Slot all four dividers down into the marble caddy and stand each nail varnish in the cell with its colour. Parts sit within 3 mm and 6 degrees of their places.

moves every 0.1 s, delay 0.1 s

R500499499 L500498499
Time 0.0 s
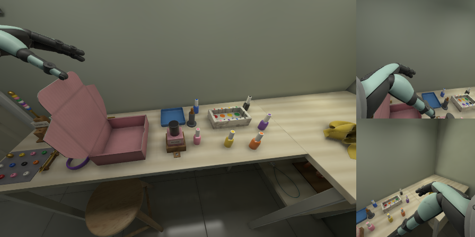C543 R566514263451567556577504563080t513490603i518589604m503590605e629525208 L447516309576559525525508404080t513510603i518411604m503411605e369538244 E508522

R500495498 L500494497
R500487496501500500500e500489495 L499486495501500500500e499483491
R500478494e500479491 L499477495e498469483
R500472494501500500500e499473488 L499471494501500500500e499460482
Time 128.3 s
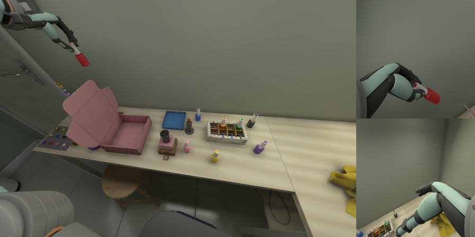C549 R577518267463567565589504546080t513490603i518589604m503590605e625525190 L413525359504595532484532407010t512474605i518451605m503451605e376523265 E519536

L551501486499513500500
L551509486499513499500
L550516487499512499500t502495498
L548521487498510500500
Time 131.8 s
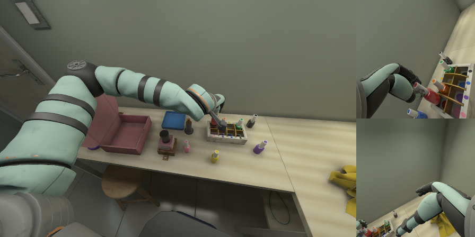C549 R577518267463567565589504546080t513490603i518589604m503590605e625525190 L530585330517596521440527425010t513474604i518451605m503452605e436537318 E519536

hold
hold
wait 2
L500503500
L501508500501500499500
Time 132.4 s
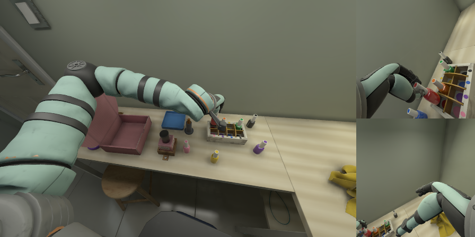C549 R577518267463567565589504546080t513490603i518589604m503590605e625525190 L530585330517596521440527425010t513474604i518451605m503452605e436537318 E519536

L500510499
L499510499
L499513499
L499516499
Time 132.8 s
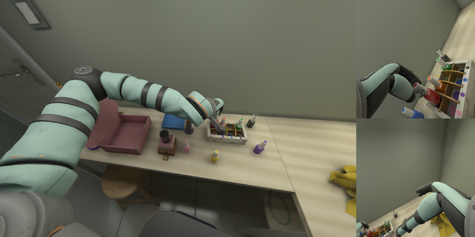C549 R577518267463567565589504546080t513490603i518589604m503590605e625525190 L531592331517596522440528425010t513474604i518451605m503452605e437542319 E519536

L499513499
L498509500
L498504500
L499500499
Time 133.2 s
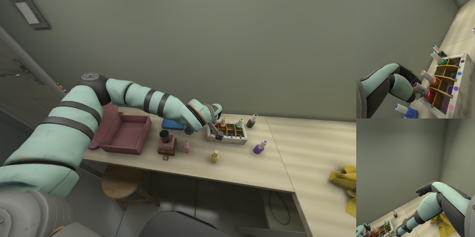C549 R577518267463567565589504546080t513490603i518589604m503590605e625525190 L531597331517596522440528425010t513474604i518450605m503452605e437545319 E519536

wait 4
Lt500497499
Lt500499500i500501500
Lt500501500i500499500m500499500
Lt500501500i500498500m500498500
Lt500502500i500498500m500497500
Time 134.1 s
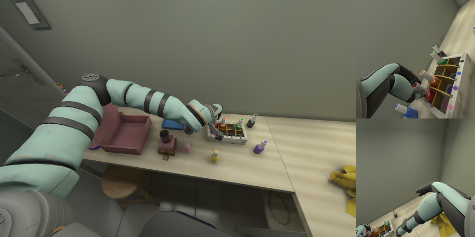C549 R577518267463567565589504546080t513490603i518589604m503590605e625525190 L531597331517596522440528425012t513475604i518449605m503451605e437545319 E519536

Lt500503500i500497500m500497500
hold
Lt500501500i500496500m500496500
hold
